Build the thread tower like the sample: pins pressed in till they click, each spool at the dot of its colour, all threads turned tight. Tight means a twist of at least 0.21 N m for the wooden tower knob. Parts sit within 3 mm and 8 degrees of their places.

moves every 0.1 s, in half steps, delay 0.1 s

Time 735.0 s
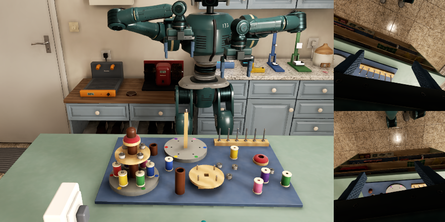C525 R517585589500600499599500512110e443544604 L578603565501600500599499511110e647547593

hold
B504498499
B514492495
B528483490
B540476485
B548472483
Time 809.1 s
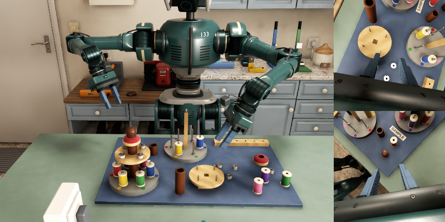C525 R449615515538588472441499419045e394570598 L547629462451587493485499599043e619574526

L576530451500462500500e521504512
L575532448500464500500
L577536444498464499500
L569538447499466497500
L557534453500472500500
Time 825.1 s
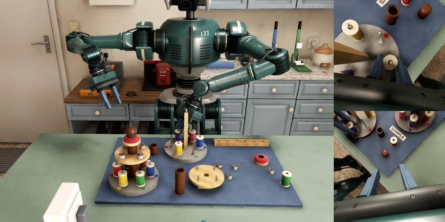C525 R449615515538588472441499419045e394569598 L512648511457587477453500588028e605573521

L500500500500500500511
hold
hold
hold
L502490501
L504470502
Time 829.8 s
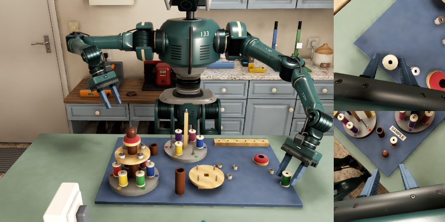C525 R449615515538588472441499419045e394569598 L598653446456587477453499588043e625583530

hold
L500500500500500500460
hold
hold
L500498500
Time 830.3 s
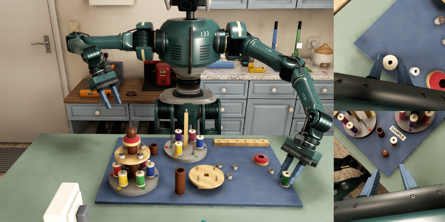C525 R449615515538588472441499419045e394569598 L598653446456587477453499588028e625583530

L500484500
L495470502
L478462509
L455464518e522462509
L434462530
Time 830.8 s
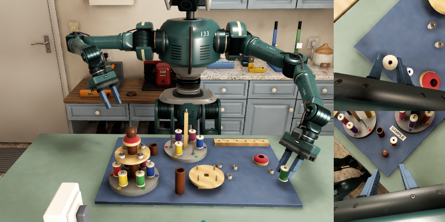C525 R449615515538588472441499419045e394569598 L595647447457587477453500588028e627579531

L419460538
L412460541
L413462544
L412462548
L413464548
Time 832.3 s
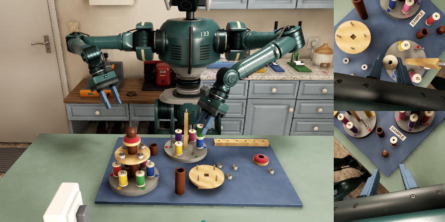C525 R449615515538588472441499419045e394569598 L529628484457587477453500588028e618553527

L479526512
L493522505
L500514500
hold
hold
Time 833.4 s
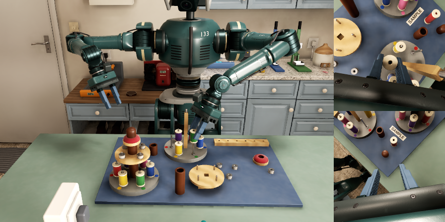C525 R449615515538588472441499419045e394569598 L525635486457587477453500588028e612556524

L502526501
L502538501
L500544500
L500542500
L500534500e491514496
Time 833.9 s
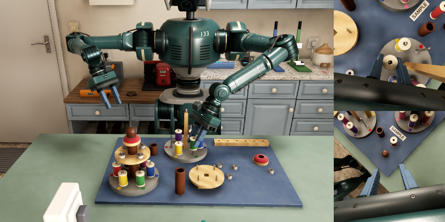C525 R449615515538588472441499419045e394569598 L525644486457587477453499588028e611560523

L500522500
L500512500
L500506500
hold
hold
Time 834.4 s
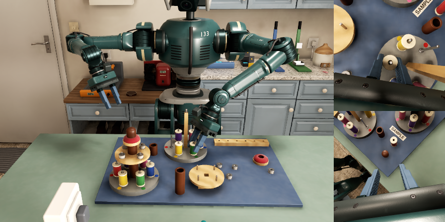C525 R449615515538588472441499419045e394569598 L525648486457587477453500588028e610563522

hold
R504506493500500500497 L500500500500500500511
R509514487
R517528475498498499500
R527544464 L500496500
R536556455498494499500 L504480502
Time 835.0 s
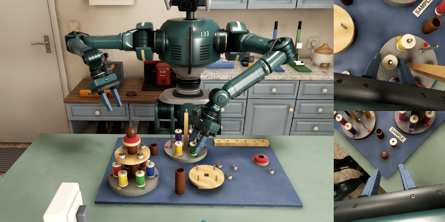C525 R451618512538588471441499419042e394568594 L525648486457587477453500588039e610563522

R541564449496492498500 L509462504500498500500
R542566447497492496500 L525442512
R541564449497494496500 L542430523501496498500
R534556459499494497500 L559428534501496498500e564448538
R525546468498496499500 L571432542503494499500e573452550
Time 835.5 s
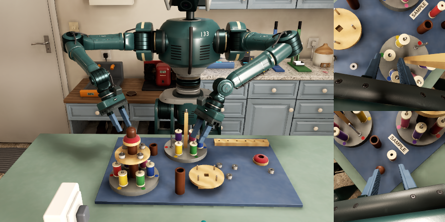C525 R462634499542587473447499415042e398565574 L530637489457587476451500587039e617556526

R516532477 L581440545503494499500e580462560
R511522487 L589446546502494496500
R505510494 L594454545502496496500
L598466542502496496500
L602480537503496499500
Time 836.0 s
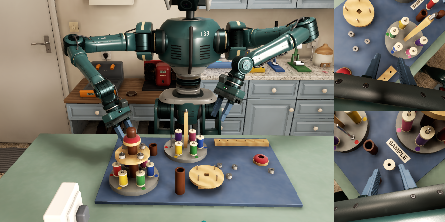C525 R467643494543586473448499414042e401566565 L551621500460588475447500585039e638547542

L605490532
L606494528
L605494528501500498500
L595494525
L578494519
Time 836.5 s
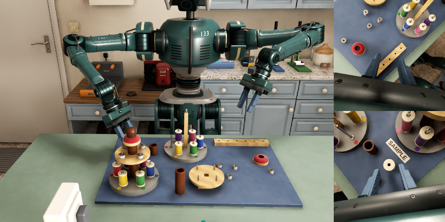C525 R466642494543586473448499414042e401566565 L578617509460588475445499584039e658557569

L555496512
L534498508
L516500504
hold
hold
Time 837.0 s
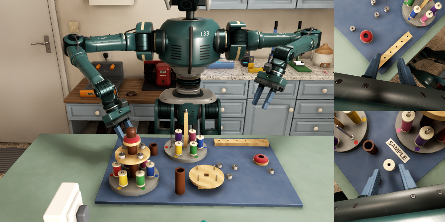C525 R466642494543586473448499415042e401566565 L591616512461589475445499584039e662564582

hold
R509520496
R516540490
R520546487
R517536488
R510522494
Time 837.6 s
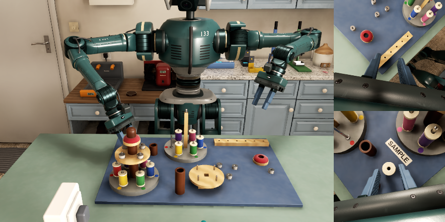C525 R469649492543586473448499414042e404568561 L591616512461589475445499584039e662564582

R504512497e506500487
Re503496495
hold
hold
R502500501502500501460
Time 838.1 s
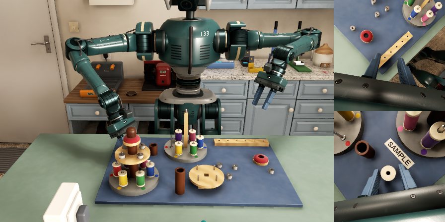C525 R471652491543586473448499414042e405568558 L591616512461589475445499584039e662564582

R500500500502500501460
R500500500500500500460
R500500500498500499467
hold
hold
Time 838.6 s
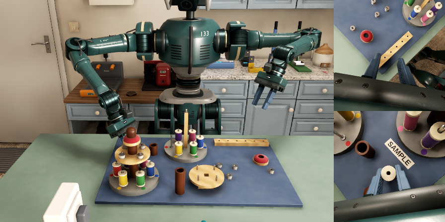C525 R471652491543586473448499414027e405568558 L591616512461589475445499584039e662564582

R500498500
R500482500
R504462502
R517444506 L502500501
R532434512
R554430518e509466491
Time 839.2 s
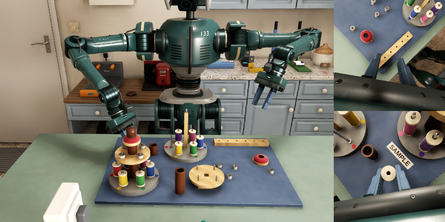C525 R472645492543586473448499415027e404566560 L591616512461589475445499584039e662564582

R572432522
R585438527
R588446526
R587464519
R581484512e546478449
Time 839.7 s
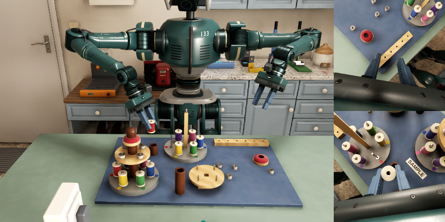C525 R491628498543586473448499414027e408557555 L591616512461589475445499584039e662564582

R571508502e548488448
R556526495
R535532493
R516526495
hold
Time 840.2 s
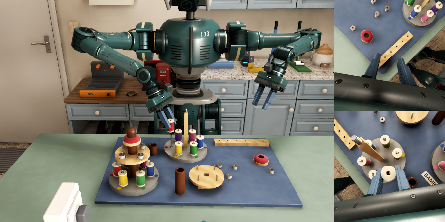C525 R507630499543586473448499414027e419555543 L591616512461589475445499584039e662564582

R500504500
hold
hold
R499504502
R499510502502500501500
R500512500
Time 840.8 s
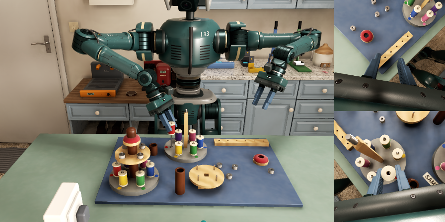C525 R508632498543586473448499414027e420557542 L591616512461589475445499584039e662564582

R501512498
R500518500
R499526502
R498538499
R498544499
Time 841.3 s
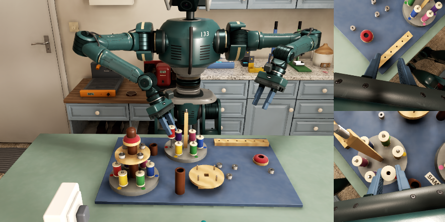C525 R508637498543586474448500414027e420559541 L591616512461589475445499584039e662564582

R500542500e506520492
R500534500e509510491
R500522500e502508496
R499512502e504508497
R499506502
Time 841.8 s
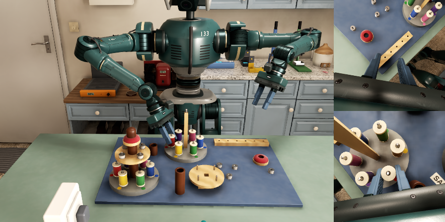C525 R508646498543586474449500414027e422563539 L591616512461589475445499584039e662564582

hold
hold
R500500500
R500500500500500500512
hold
hold
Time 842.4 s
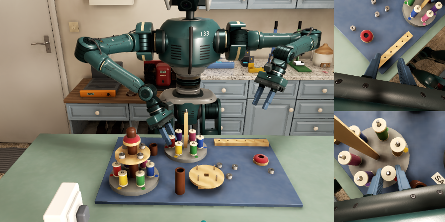C525 R508647498543586474448500414032e422564539 L591616512461589475445499584039e662564582

hold
R500498500
R500482500
R500464500500500500507
R499442497
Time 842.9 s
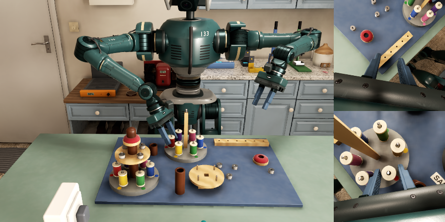C525 R508645498543586474448500414039e422563539 L591616512461589475445499584039e662564582

R498428490
R497430470
R498440450500502500500e507470499
R499454426500506500500e523480485
R499466408500510500500e532492476
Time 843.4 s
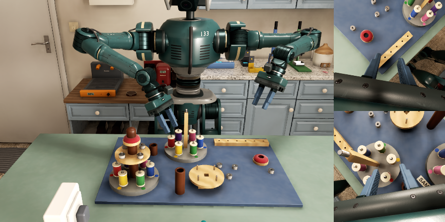C525 R507628491543586473447499415046e421555541 L591616512461589475445499584039e662564582

R502486398500512500500e541506467
R504502397500512500500
R506514398500512500500
R506520398498512499500
R505522400497512501500
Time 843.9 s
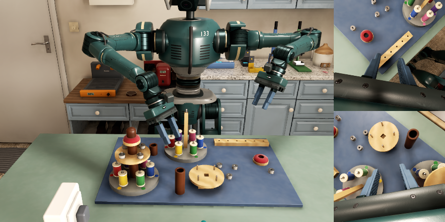C525 R509627464540586469439500421046e432558533 L591616512461589475445499584039e662564582

R505522404499510502500
R504518415
R503514432
R502510452
R501508471
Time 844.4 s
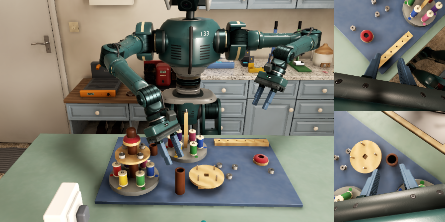C525 R510631443538587467435500424046e449568525 L591616512461589475445499584039e662564582

R501506485
hold
hold
hold
R509518496
R519536489
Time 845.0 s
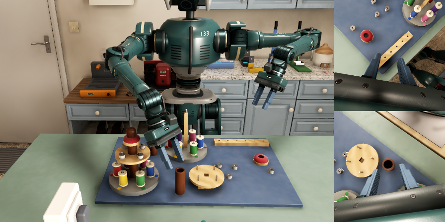C525 R510632440538587467435500424046e453570523 L591616512461589475445499584039e662564582

R522544487
R518534487
R511522492
R504510496
hold
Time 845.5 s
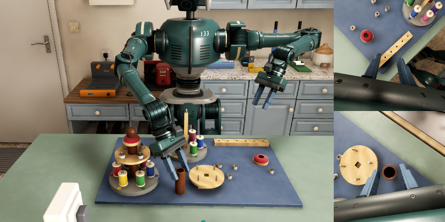C525 R515641437538587467435500424046e462577522 L591616512461589475445499584039e662564582

hold
R500500500500502500460
R500500500500502500460
R500500500500500500460
R498500499500498500466
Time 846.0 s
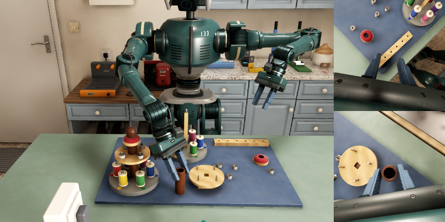C525 R515641437537587467434500425034e463577522 L591616512461589475445499584039e662564582

R500500500
hold
R500496500
R500482500
R499464502
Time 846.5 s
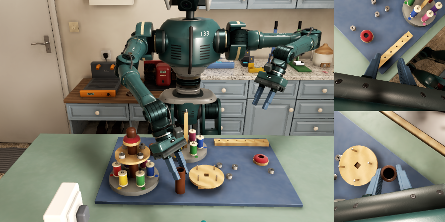C525 R515641437538587467435500424031e463577522 L591616512461589475445499584039e662564582

R502448514
R506436528
R509430549
R513430569e437426520
R513432578
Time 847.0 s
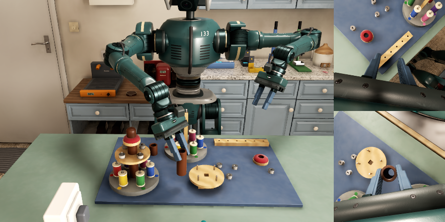C525 R516626445537586466434499425031e454566523 L591616512461589475445499584039e662564582

R514432580501500498500
R513432578
R511428577
R509426576
R507426575
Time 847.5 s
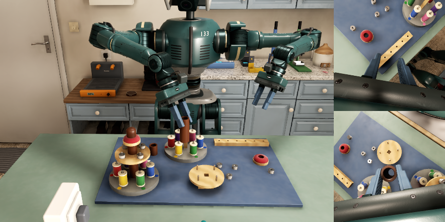C525 R519607465538586466434499425031e440549530 L591616512461589475445499584039e662564582

R507430575
R509436580e478448536
R511454586
R510472588 L500500500
R508494578
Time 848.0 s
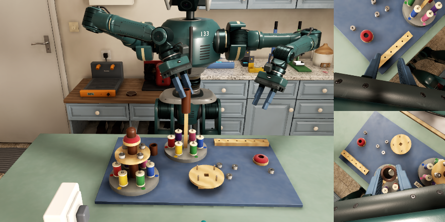C525 R521592487538586466434499425031e433536540 L591616512461589475445499584039e662564582

R505506561
R504514538
R503516517
R502512505
hold
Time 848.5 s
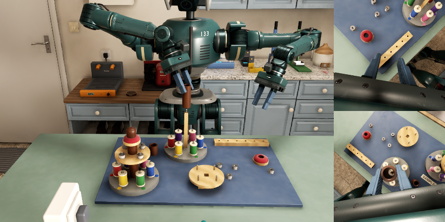C525 R522594498538586467434500425031e430533543 L591616512461589475445499584039e662564582

hold
hold
R501512498
R501526498
R500528500
R500520500
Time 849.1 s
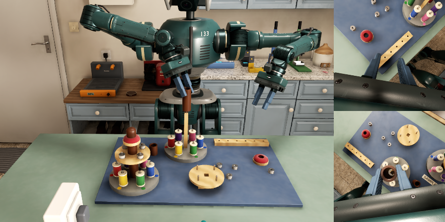C525 R522597498538586467435500424031e431534542 L591616512461589475445499584039e662564582

R500516500
R500518500e504500497
R500534500e505504494
R500554500
R500578500
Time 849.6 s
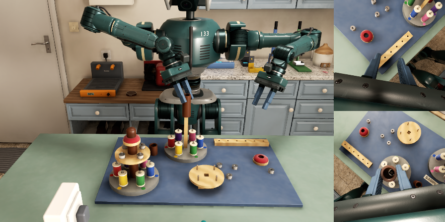C525 R522604498538586467434500424031e431535541 L591616512461589475445499584039e662564582

R500592500
R500598500
R500596500e515546474
R500584500e513544478
R500568500e511540483
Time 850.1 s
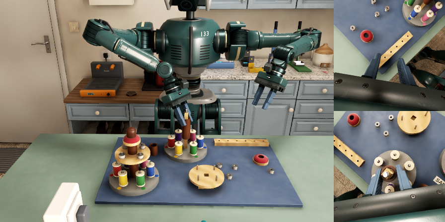C525 R522629498538586467435500424031e434546534 L591616512461589475445499584039e662564582

R500546500
R499526502
R500510500
R500504500
hold
